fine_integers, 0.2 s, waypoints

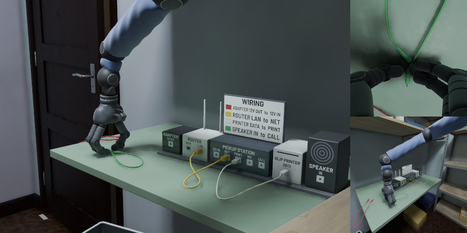R 650 111 4, 0 6 -100, -100 -9 0, 20, tips 0 -22 158, 15 20 160, -15 20 160. Base. Camera -67 -1240 474, 58 78 -22, 80 -60 0
64963,11120,438,-22901,20916,599,1963,0,-2175,15850,1517,2045,15999,-1517,2031,16016,0,0,0

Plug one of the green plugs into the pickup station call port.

63563,10915,438,-22942,20908,610,555,0,-1477,15860,1517,1230,16011,-1517,1210,16032,-4,-1,-2
